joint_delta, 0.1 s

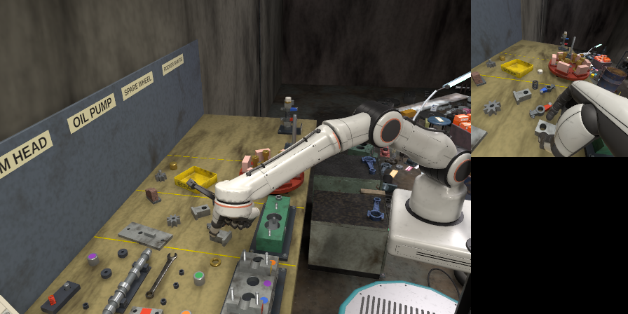R joints -47 52 58 -75 108 123, 662 371 50, 43 -3 -90, -7 -100 0, 16, tips 22 41 175, 22 94 176, 9 61 104, -14 57 92, -30 55 83. Torso joints 464. Camera 247 1145 737, 37 -81 -46, -92 -39 -4

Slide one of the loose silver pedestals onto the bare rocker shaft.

R506504518514471522496t501500500i500499500m500500500r500500501l500500501
